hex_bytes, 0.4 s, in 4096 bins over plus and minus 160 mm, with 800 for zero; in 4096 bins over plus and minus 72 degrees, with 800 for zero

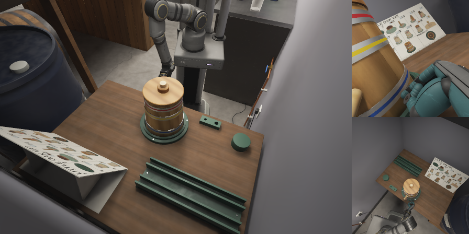R -58 711 696, 37 31 -88, -92 0 -39, 0, tips 18 37 67, 14 40 104, 5 37 62. Base. Camera 1557, 1 78 63, 100 -2 0

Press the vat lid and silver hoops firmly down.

76A82D8C6800800800FFF800800800800800800800800800800800800
